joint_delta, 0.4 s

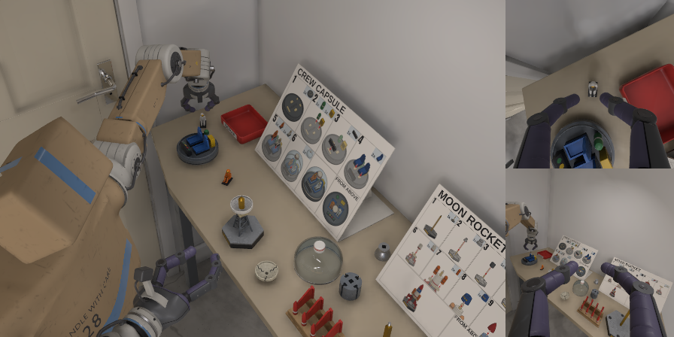R joints 79 26 -32 142 -62 -18 -159, 298 31 482, 28 96 -7, 94 -26 20, 32, tips 0 -25 146, 0 24 147. L joints 4 105 -81 58 -23 23 -82, 6 870 82, -16 36 -92, 93 37 -1, 28, tips 0 23 146, 0 -22 147. Torso joints 517. Base. Camera 562 -607 1362, -18 69 -70, 97 24 -2

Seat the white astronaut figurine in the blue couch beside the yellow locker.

R499501501501500500500501t500500500i500501500 L501474472467549502472501t500500500i500500500 B500500500
